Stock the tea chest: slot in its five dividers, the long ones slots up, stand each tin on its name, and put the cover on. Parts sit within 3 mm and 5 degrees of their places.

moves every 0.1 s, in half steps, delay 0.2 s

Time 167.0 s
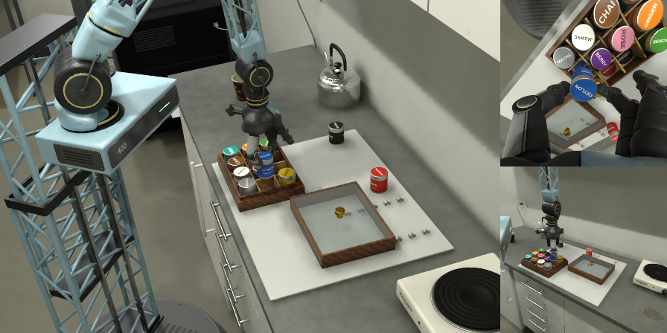C535 R485770636502600503549497587044t500465675i530594676m500532678r470602674e462588624

R502546496502500501500
R501554498
R500552500
R500546500
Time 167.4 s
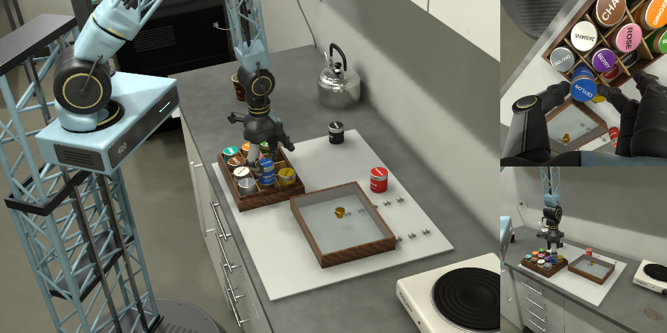C535 R486777635501600504549496587044t500465675i530594676m500532678r470602674e468593624

R498534499
R498522499
R500510500
hold
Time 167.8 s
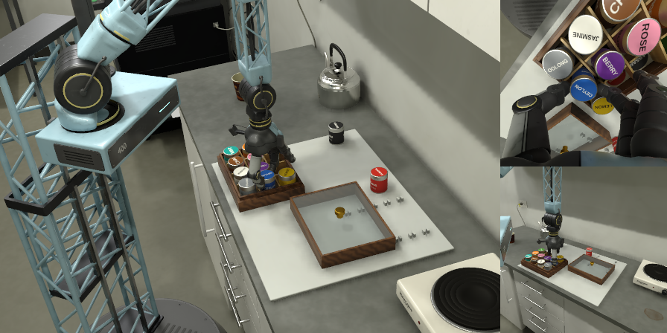C535 R485786635501600504549496587044t500465675i530594676m500532678r470602674e476602626

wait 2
R500500500t500507498m500489497r500503498
Rt500501500m500499500r500501500
Rt500499500m500501500
R500500500r500501499
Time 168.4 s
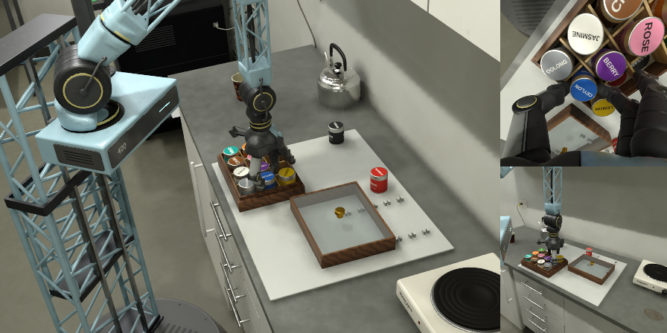C535 R486787636501600504549496587045t500465675i530594676m500533678r470601674e477603627

Rt500499500m500500499
R500498500t500499500i500502499m500501500
R500490500t500494500i500507497m500505500r500503498
R501478498t500490500i500518490m500509500r500514491
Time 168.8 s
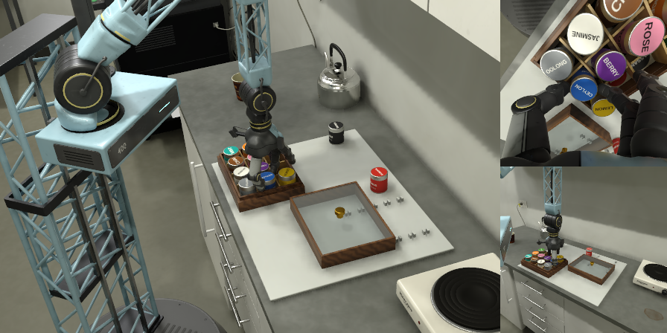C535 R486787636501600504549496587048t500463676i530594676m500535678r470602674e477603627

R509464499i500520489r500515490
R522456499i500516490r500513491
R551464498i500512491r500508494
R579480499t500499500i500509493r500506495
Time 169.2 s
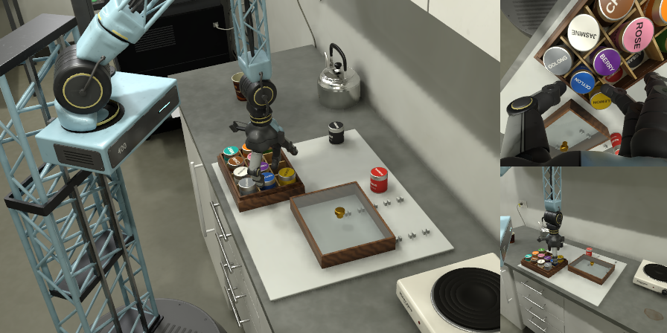C535 R487782636501600504549496587064t500455676i530613666m500543678r470615665e474599626

R594492499i500507494r500505495
R600498500r500505496
R602498500
R602500500i500504496r500505496e524526491
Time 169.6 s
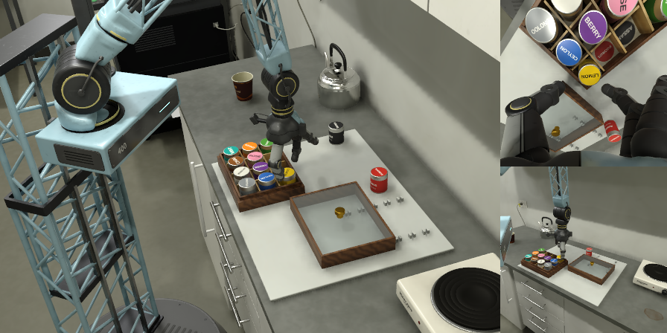C535 R504778635501600504549496587066t500454676i530624658m500544678r470621661e473597620

R602500500i500505496r500504496
R602500500r500502498
R601500498499498497500
R601500498i500501499
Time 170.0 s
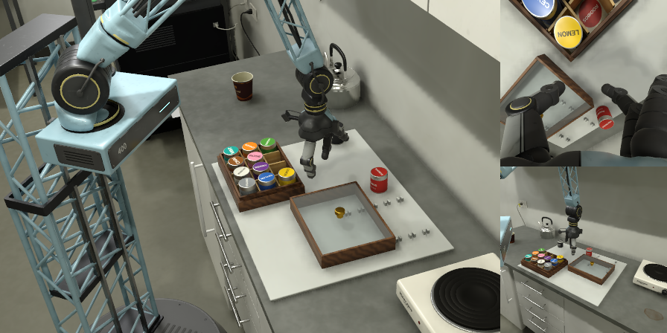C535 R526777635500600504549497587067t500454676i530623659m500544678r470624658e478603617

R602500500
R600500500
R592502498
R582504501
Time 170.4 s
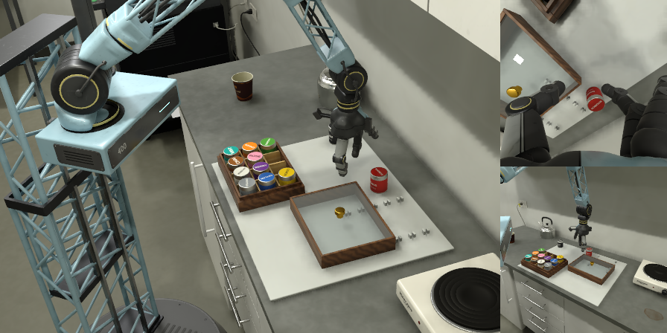C535 R548777635501600503548497587067t500454676i530625657m500544678r470625657e485611615

R565508502
R548510499
R529510497
R513508499
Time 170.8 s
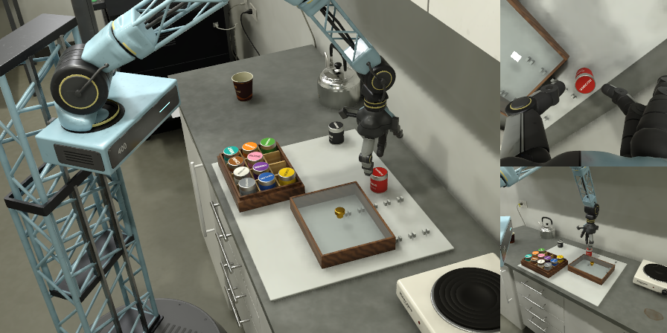C535 R564779634501600503548497588067t500454676i530625657m500544678r470625657e491621614

hold
hold
hold
hold
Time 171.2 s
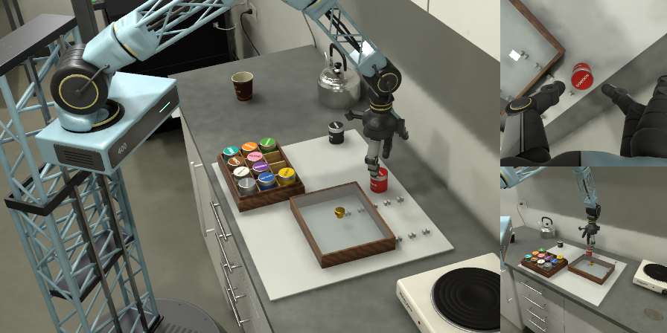C535 R567780634501600503548497587067t500454676i530625657m500544678r470625657e493624613

hold
R498516499t500503500m500497500
R498534499t500505500m500495500
R497540501500502500500
R497536501t500505500m500496500
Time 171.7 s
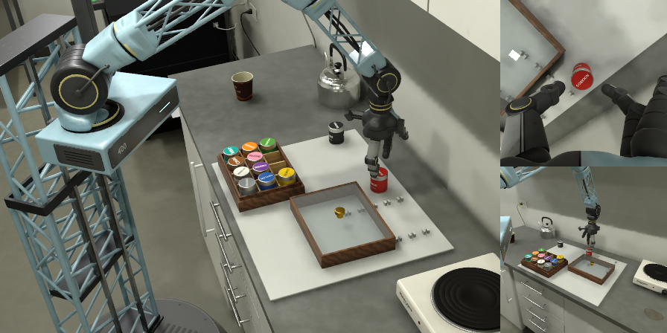C535 R567781634502600503548496587066t500454676i530625657m500543678r470625657e493624613

R498524499t500505500m500495500
R498516499t500505500
R500508500t500505500m500496500
Rt500505500m500496500
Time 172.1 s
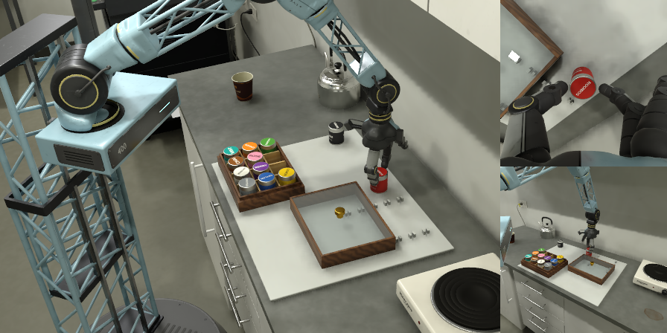C535 R567789634502600503549497587055t500459676i530625657m500538678r470625657e495630614

Rt500505500m500496500
Rt500499500m500500501
Rt500504499i500498502m500492498r500498502
R500498500t500510498i500494505m500483496r500493506
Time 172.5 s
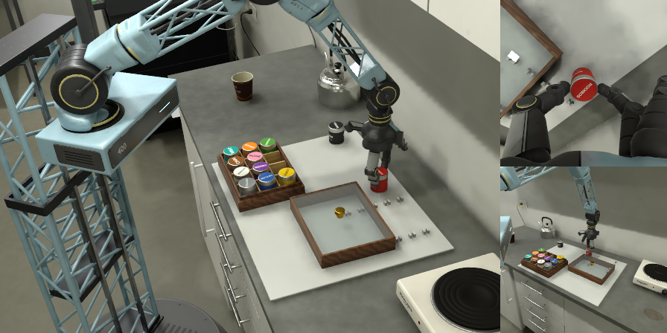C535 R567790634502600503549496587047t500464676i530625657m500534678r470625657e496630614

R500490500t500515496i500493506m500478493
R500476500i500493506r500492506
R498458499t500516496i500492506m500478494r500492506
R496444500i500492506r500492506
